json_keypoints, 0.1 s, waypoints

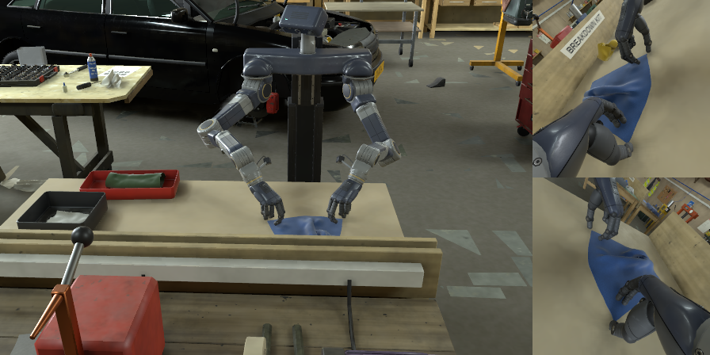R 628 -127 835, 2 2 -100, 61 79 3, 36, tips 15 21 124, 24 73 126, 6 72 125, -10 40 66, -22 39 59. L 607 109 835, 3 -2 -100, -69 72 -3, 36, tips 15 -22 124, 23 -72 125, 6 -73 125, -10 -40 66, -22 -39 59. Base. Camera 2220 -55 1744, -90 -5 -43, -5 100 -1
{"right": {"points": [626.4, -129.1, 955.4, 611.2, -149.1, 834.7, 645.5, -104.3, 836.2], "thumb": [15.0, 21.1, 124.5], "index": [24.1, 72.7, 125.5], "middle": [6.2, 72.3, 125.2], "ring": [-9.7, 40.0, 66.2], "little": [-21.5, 39.3, 59.4]}, "left": {"points": [604.4, 111.2, 955.4, 588.2, 129.2, 834.7, 626.8, 89.3, 836.3], "thumb": [15.3, -22.0, 124.4], "index": [23.2, -72.5, 125.1], "middle": [5.8, -72.7, 124.9], "ring": [-9.8, -39.9, 65.8], "little": [-21.5, -39.2, 59.3]}, "base": [0.0, 0.0, 0.000]}

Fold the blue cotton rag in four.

{"right": {"points": [626.2, -129.2, 951.8, 611.0, -149.1, 831.1, 645.1, -104.5, 832.5], "thumb": [14.8, 21.3, 124.5], "index": [24.1, 72.8, 125.5], "middle": [6.2, 73.0, 125.2], "ring": [-9.7, 40.0, 66.3], "little": [-21.3, 39.3, 59.3]}, "left": {"points": [604.8, 111.3, 952.1, 588.2, 129.5, 831.3, 627.2, 89.1, 832.9], "thumb": [15.1, -21.4, 123.7], "index": [23.3, -72.4, 125.1], "ring": [-9.8, -39.9, 66.6], "little": [-21.1, -39.3, 60.1]}, "base": [0.0, 0.5, 0.000]}
